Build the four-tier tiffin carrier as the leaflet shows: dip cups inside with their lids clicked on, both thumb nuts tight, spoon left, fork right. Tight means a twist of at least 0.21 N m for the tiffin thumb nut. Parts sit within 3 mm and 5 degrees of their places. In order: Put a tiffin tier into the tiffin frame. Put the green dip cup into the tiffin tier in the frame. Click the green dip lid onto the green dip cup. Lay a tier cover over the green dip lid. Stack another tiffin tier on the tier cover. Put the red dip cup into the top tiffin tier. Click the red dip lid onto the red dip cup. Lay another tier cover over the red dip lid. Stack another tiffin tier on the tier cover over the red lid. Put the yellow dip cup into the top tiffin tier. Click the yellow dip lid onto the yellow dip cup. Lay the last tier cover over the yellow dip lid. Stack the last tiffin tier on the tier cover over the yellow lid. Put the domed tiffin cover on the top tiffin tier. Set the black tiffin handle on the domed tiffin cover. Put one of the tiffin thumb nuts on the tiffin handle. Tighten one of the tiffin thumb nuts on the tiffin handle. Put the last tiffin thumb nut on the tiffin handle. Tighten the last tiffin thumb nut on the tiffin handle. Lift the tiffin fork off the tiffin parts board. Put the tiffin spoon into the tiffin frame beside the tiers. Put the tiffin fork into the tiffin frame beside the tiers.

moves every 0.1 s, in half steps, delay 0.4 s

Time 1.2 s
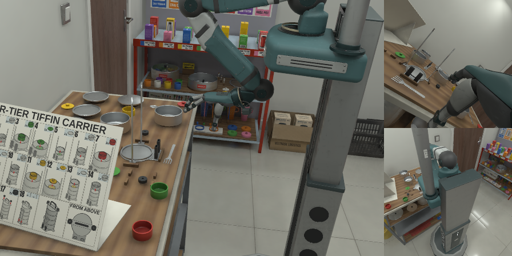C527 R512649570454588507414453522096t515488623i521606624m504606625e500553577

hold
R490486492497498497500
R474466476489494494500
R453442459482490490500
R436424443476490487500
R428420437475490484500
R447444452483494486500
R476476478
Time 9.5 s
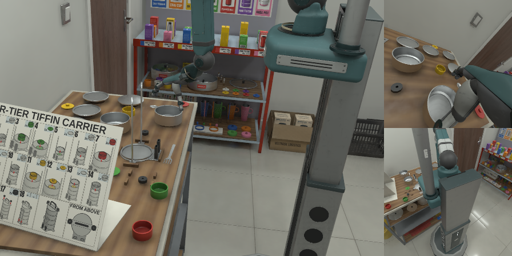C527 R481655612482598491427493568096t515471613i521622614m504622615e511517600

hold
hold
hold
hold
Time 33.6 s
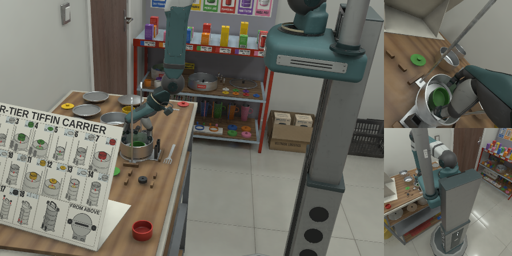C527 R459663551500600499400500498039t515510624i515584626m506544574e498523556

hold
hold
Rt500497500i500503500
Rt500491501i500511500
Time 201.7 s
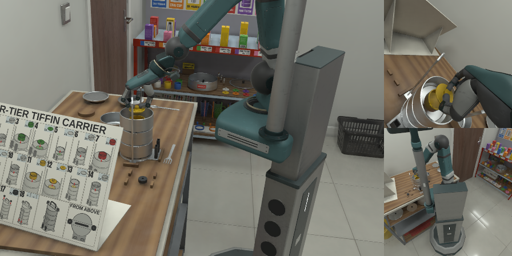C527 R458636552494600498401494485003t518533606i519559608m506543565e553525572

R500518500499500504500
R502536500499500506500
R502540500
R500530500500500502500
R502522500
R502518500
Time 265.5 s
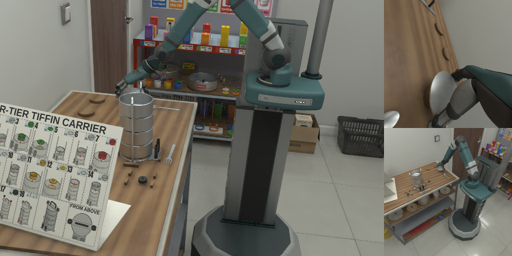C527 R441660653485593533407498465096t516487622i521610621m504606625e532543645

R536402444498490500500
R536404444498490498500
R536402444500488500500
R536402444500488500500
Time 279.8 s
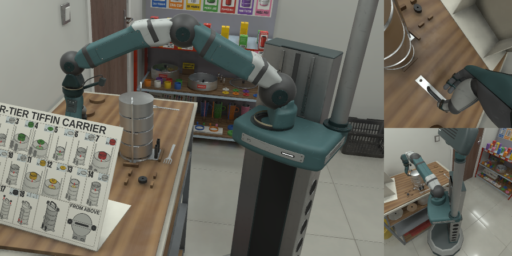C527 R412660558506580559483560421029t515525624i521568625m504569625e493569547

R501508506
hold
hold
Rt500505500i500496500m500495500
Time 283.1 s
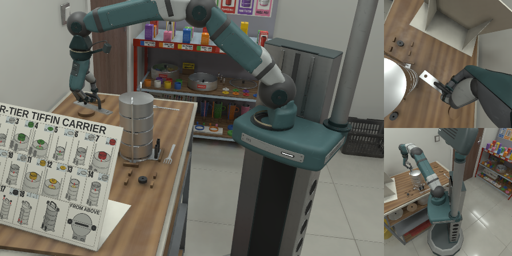C527 R424625554538581545445559441000t516542622i520554624m505554624e506551547

R576466498500546500500i500498500
R564478499500532498500
R537490500500516498500
R513496499t501503499
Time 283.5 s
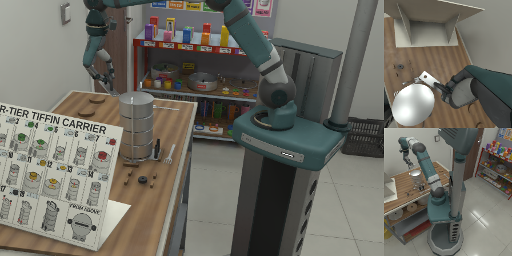C527 R442606551557581516422559480000t515542622i520554624m505554624e525536547

Rm500499499
R498500500500500498500
Rm500499500
hold
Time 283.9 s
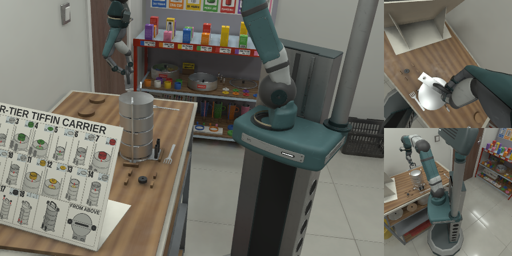C527 R453603551559581504419559495000t515542622i521554624m505554624e533532547

hold
R499498496500504500500
R498498491500510500500
R496500489500512502500
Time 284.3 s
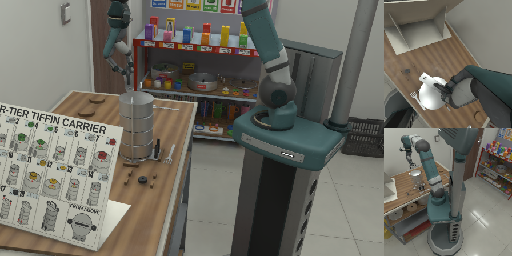C527 R453603550559580504420560495000t515543622i521554624m505553624e533532547

R496502489500512502500
R498500489500512500500
R498500489500514500500
R497500487500514500500
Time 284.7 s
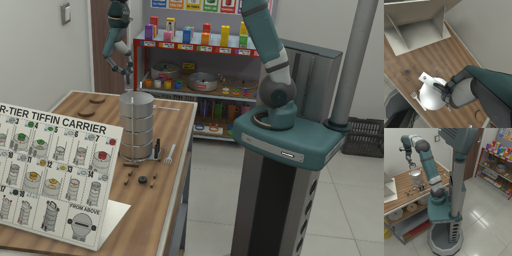C527 R453602550560580502420560498000t515543622i521554624m505553624e533532546

R497500487500512500500
R496500489500512500500
R498500491500512502500
hold
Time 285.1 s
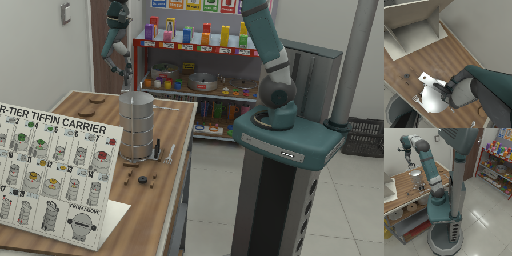C527 R452603547559581496420559505000t515543622i521554624m505553624e533532546

R500498498500502500500
hold
R498500500
hold
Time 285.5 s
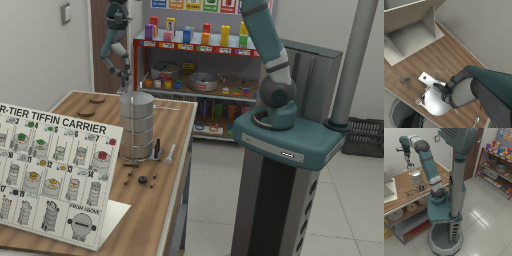C527 R451603545558581491420559512000t515543622i521554624m505553624e533532546

hold
hold
R511502506
R519504514500502500500
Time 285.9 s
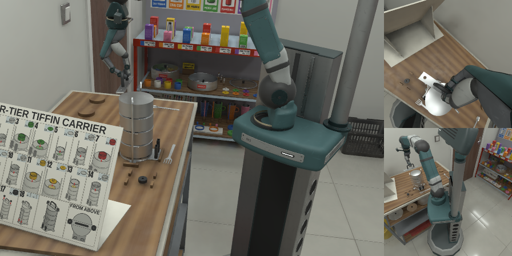C527 R451603544558581491420559513000t515543622i521554624m505553624e533532545

R524504520500504500500i500497499m500499499
R524502520500504500500
R525504518
R523504517500502500500
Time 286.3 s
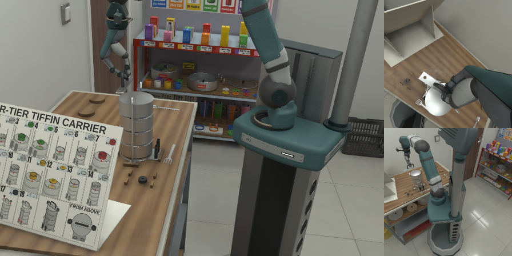C527 R453603545558581490420559513000t515543622i521554624m505553624e534531546

R517508514500502500500
R510510508500502500500
hold
hold
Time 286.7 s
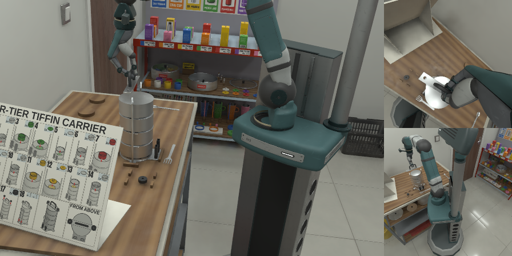C527 R457604548558581489421559515000t515543622i521554624m505553624e538530546

hold
hold
hold
hold
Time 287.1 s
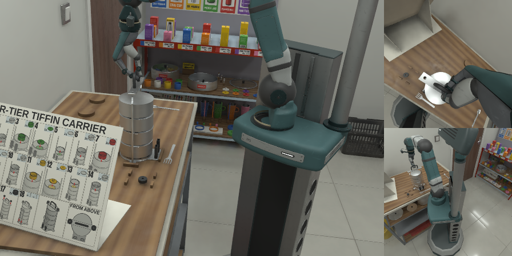C527 R460606550558581488421559516000t515543622i521554624m505553624e540529547

R500500500
hold
hold
R500504500
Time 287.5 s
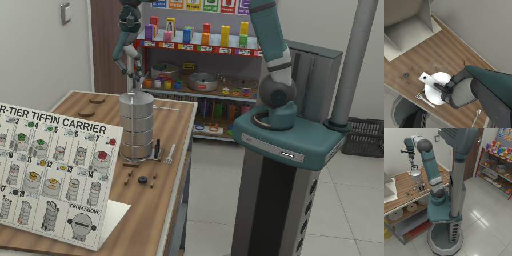C527 R460606550558581488421559516000t515543622i521554624m505553624e540529547

R500510500
R500512500
R500510500
R500510500
R500510500
R500514500
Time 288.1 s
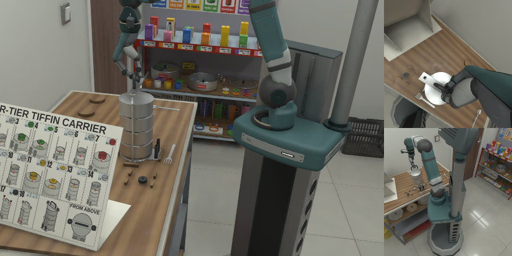C527 R460607550558581488421559516000t515543622i521554624m505553624e539529547

R500520500
R500520500
R500516500
hold
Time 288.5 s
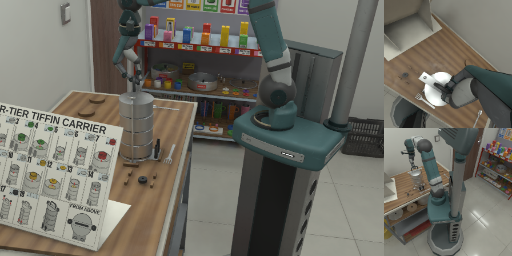C527 R459609550558581488421559516000t515543622i521554624m505553624e539529547

hold
hold
hold
R500500500
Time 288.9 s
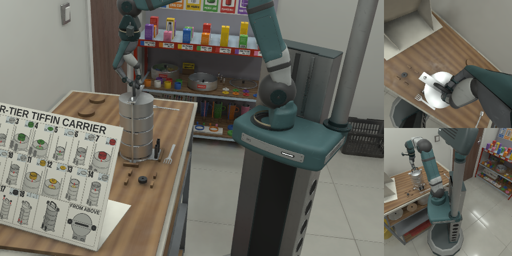C527 R459613550558581488421559516000t515543622i521554624m505553624e538530547

hold
hold
R500502500
R500504500t500502500i500498499
Rt500501500i500499500
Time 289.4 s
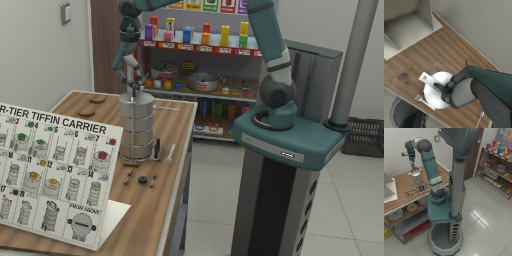C527 R459613550558581488421559516000t515543622i521554624m505553624e538530547

Rt500495501i500505501m500506501
Rt500484501i500515501m500515501
Rt500483501m500515501
Rt500487501m500511501
Ri500504500
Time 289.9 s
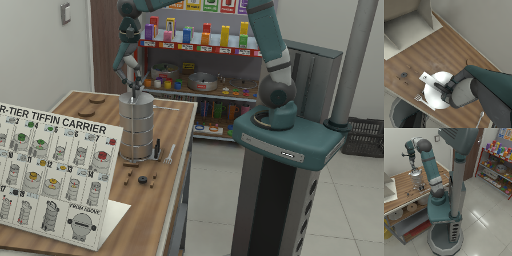C527 R460614550558581488421559516000t515542622i521554624m505553624e538530547

Ri500502500
Rt500498500m500501500
hold
R498496500
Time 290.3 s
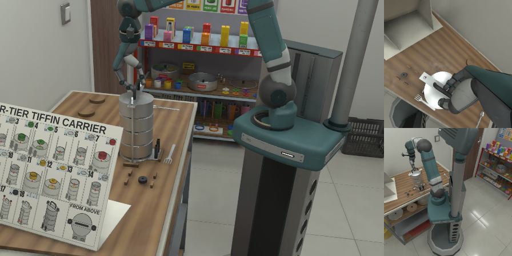C527 R459614550558581488421559516026t515527624i521568625m505567625e538530547

R489482502500502500500
R481466504
R481454504
R487452503
R496466501
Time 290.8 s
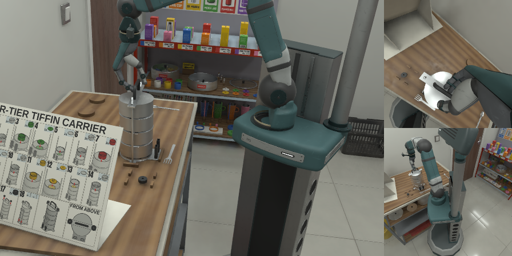C527 R459613550558581488421559516031t515524624i521570625m505569625e537530547

hold
hold
hold
Rt500499501i500502501
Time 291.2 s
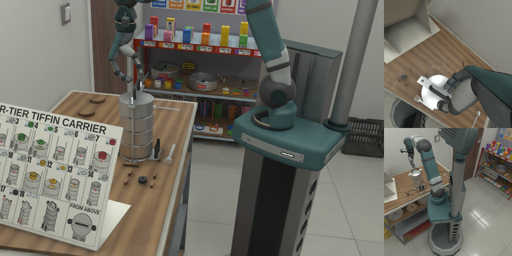C527 R456605551558581488421559516031t515524624i521570625m505569625e537530547

Rt500492502i499511502m500493496
Rt500479502i497523502m500478478
Rt500470499i495527499m501477463
Rt500472497i495525496m503483458
Rm502494474
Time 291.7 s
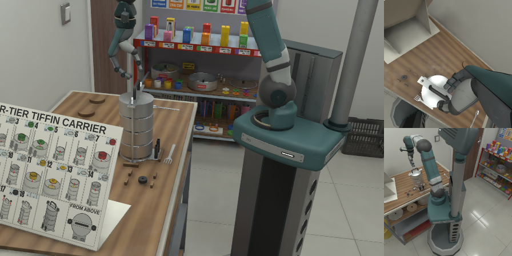C527 R456603551558581488421559516031t515523624i521570625m505569625e537530547

Rm500498486
Rm500500494
hold
R499508487500496502500t500516502i500489502
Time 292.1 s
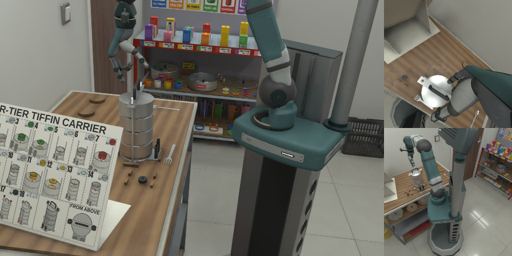C527 R456603551558581488421559516065t515493624i516602625m506544584e537530547

R495520466500488508500
R494534443501478515500t500515501i500488501
R497546430502472519500t500509500i500489500
R500556422502470521500t500509500i500489500
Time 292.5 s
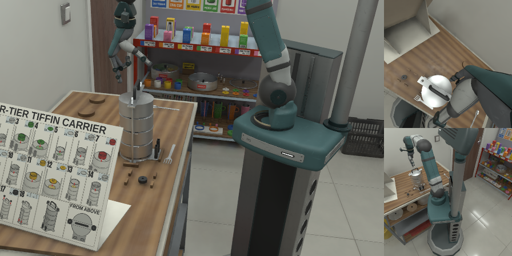C527 R456603551558581488421559516072t515488623i515606624m506544575e537530547

R505562421501472523500t500511500i500489500
R510568424500472527500t500510500i500489500
R516574428500474529500t500508500i500490500
R523580433498478528500t500501499i500497499m500500499
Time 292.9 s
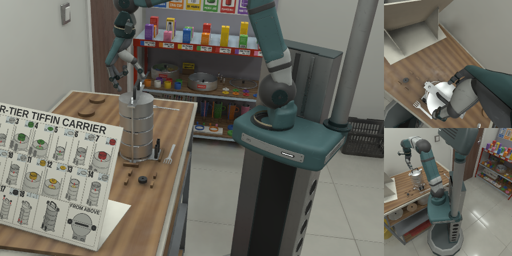C527 R455610541552585496415552505047t515505625i515591626m506544574e539529544

R528588438496480528500t500500499i500497500m500499500
R532592446496484528500t500500499i500496499m500499500
R537594453494488527500t501505499i501492499m500500498
R540596457493490525500t500501500i500499500m500501500
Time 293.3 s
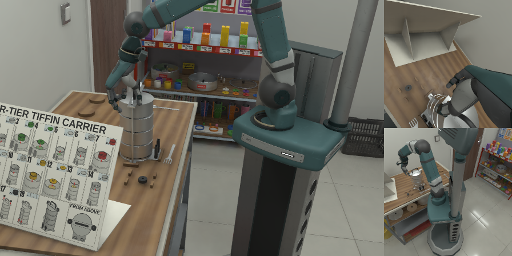C527 R456626525534594506407534486027t515518625i515576626m506544574e544528540

R539598461491492525500t500505500i500496500m500501499
R536592467491494521500t500500501i500504501m500500501
R530576474492496517500i500503500m500500501
R520550482493498513500
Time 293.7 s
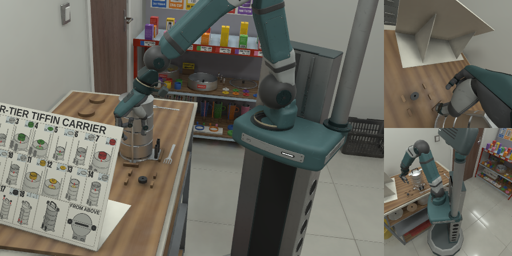C527 R461643516517598506405518475024t515518624i515572625m506543574e543528538

R510522490t500499500
R503506497
hold
hold
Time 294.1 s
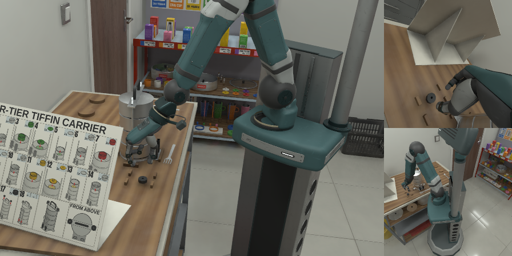C527 R468661510503600502405503470023t515520624i516573625m506544574e535531534

hold
hold
hold
R498522498
R498542498
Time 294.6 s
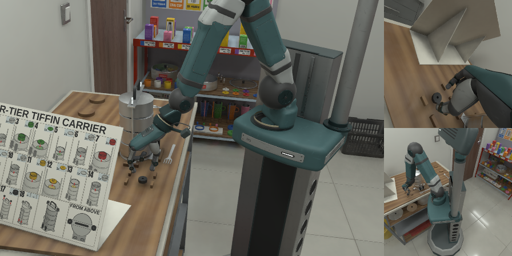C527 R469664509500600500405500470025t515519624i516575625m506544574e532533533

R498546498500500498500
R498534498
R502518500
R502506500
hold
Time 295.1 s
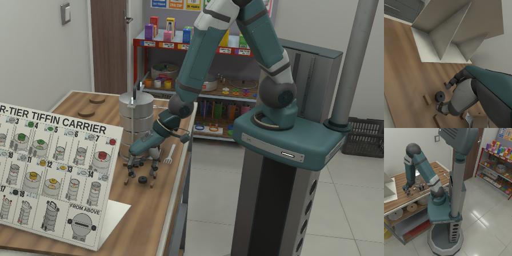C527 R469670508500600500405500470025t515519624i516575625m506544574e528535531

Rt500505500i500496500
hold
Rt500505500
Rt500505500i500496500
Rt500504500
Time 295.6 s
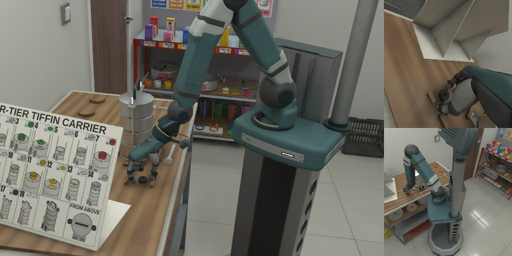C527 R469673508501600500405500470025t515519624i516575625m506544574e524538530

Rt500504500i500497500
Rt500504500i500496500
Rt500504500
Rt500501500i500499500
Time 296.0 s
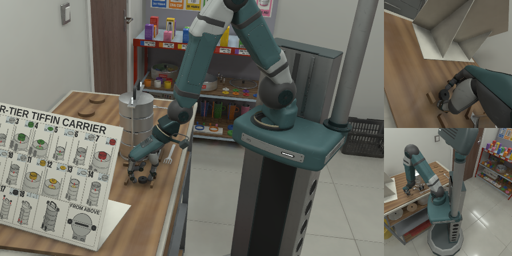C527 R469673508500600500405500470017t515525624i516571625m506544574e524538530

Rt500505498i500496499m500500499
Rt501509497i501492498m500500497
Rt501510497i501491498
Rt501510498i501490498m500500497
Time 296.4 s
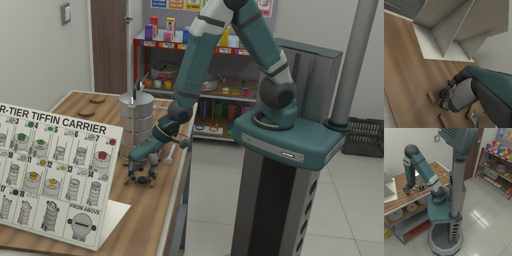C527 R469673508500600500405500470013t515528625i516568625m506544574e524538530

Rm500500497
Rm500500497
Rm500500497
hold
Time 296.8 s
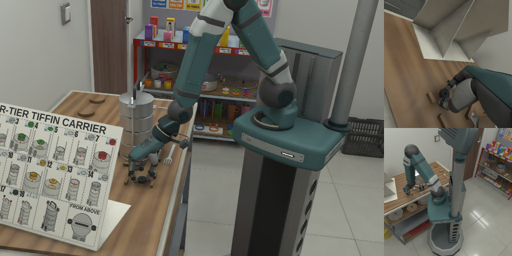C527 R469673508500600500405500470011t515530624i516567625m506544572e524538530

R500498500m500500497
R500484500
R500466500
R499438504m500500497
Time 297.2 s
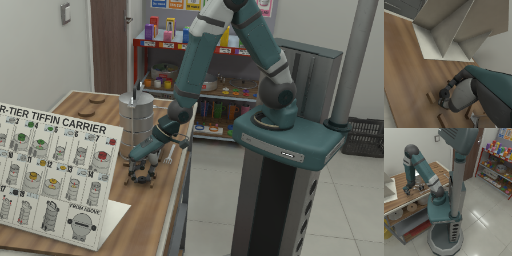C527 R469673508500600500405500470011t515530624i516567625m506544568e524538530

R496414507500502500500
R493398513498506498500
R492392519499510496500
R488392526499512496500
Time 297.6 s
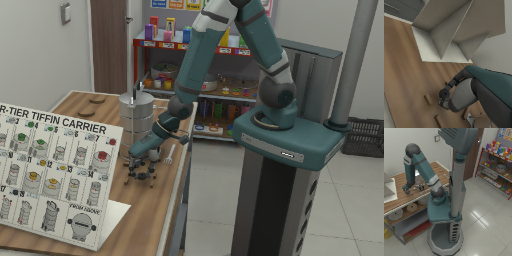C527 R469666508500600500405500470010t515530624i516567625m506544565e530534532

R489394534499512494500
R487398540499514494500
R488400545500514492500
R489400551502516492500
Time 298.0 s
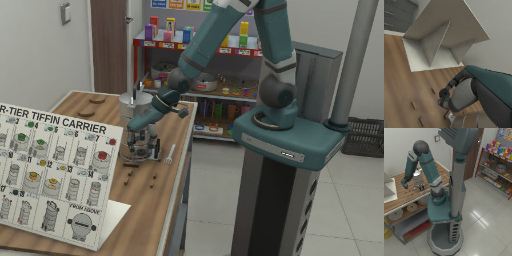C527 R467645512502600499403502476010t515530624i515567625m507544563e550526539

R490402555502516490500
R491406561502516490500
R490408565502516490500
R491412570502516492500
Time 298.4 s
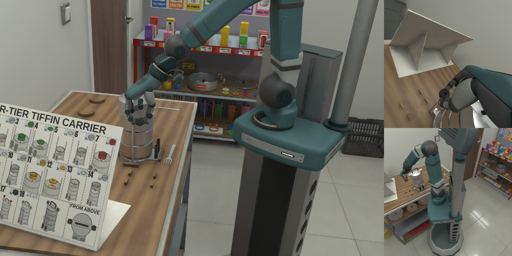C527 R465626519506600498401506484010t515530624i515567625m507544563e561524542

R491418578502518492500
R493430589503520495500
R494446597502520498500
R492478605503522505500
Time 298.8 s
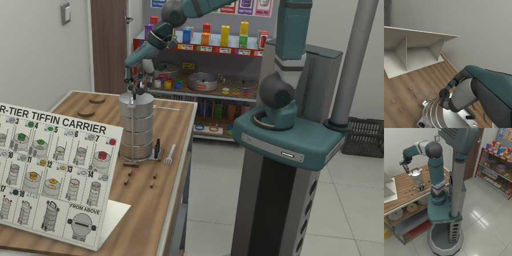C527 R464607531512599498401512496010t515530624i515567625m507544563e570524544

R489512606504522511500
R489550598505520515500
R488570583506518520500
R492572564506514518500
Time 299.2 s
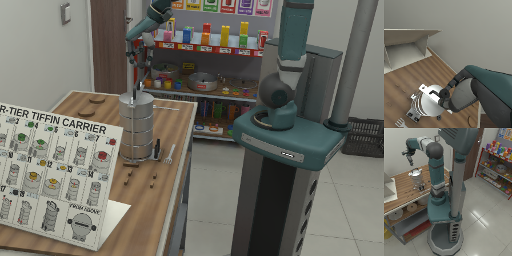C527 R463593547514599497401514510010t515530624i515567625m507544563e572524544

R495560544505510513500
R496536526
hold
R501504504502500502500
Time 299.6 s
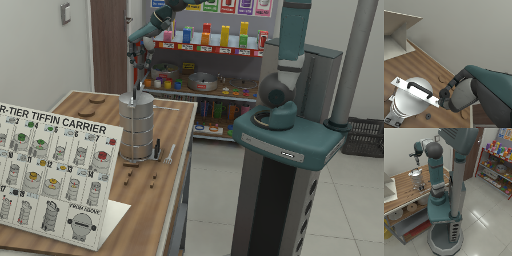C527 R460603565502600498403503524010t515530624i515567625m507544563e571524543

hold
hold
hold
hold
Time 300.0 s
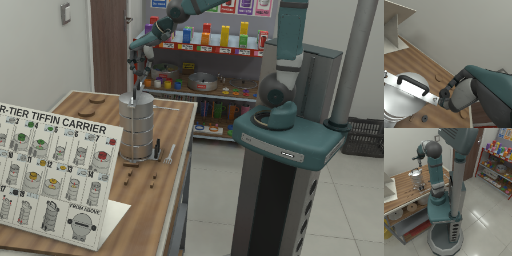C527 R459609569498600500404498527010t515530624i515567625m507544563e568524544

R503510497
R506522493498500500500
R503524495
R500518498
R500512500
